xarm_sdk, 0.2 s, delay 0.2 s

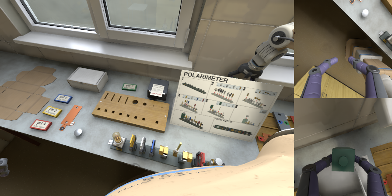R 360 -663 156, 19 -16 -97, -83 -55 -7, 46, tips 0 -31 146, 0 31 146. L 274 329 262, -1 0 -100, 11 -99 0, 26, tips 0 21 146, 0 -21 146. Base. Head -22 52. Camera 86 -30 650, 57 -23 -79, -37 -93 0
right.set_servo_cartesian([359.9, -663.1, 156.3, -175.9, -13.9, -57.4])
right.set_gripper_position(307)
right.move_thumb(0.0, -30.8, 145.7)
right.move_index(0.0, 31.4, 146.3)
left.set_servo_cartesian([274.3, 328.6, 262.2, -179.9, 0.6, 6.2])
left.set_gripper_position(172)
left.move_thumb(0.0, 21.3, 145.6)
left.move_index(0.0, -20.9, 146.1)
base.move(0.0, 0.0, 0.0)
head.move(-21.8, 51.7)

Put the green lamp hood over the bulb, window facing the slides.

right.set_servo_cartesian([387.3, -596.1, 236.5, -172.0, -10.1, -78.5])
right.set_gripper_position(206)
right.move_thumb(0.0, -7.5, 137.9)
right.move_index(0.0, -1.7, 134.4)
left.set_servo_cartesian([274.3, 328.6, 262.2, -180.0, 0.6, 6.1])
left.set_gripper_position(174)
left.move_thumb(0.0, 21.1, 145.6)
left.move_index(0.0, -21.0, 146.1)
head.move(-21.7, 51.7)
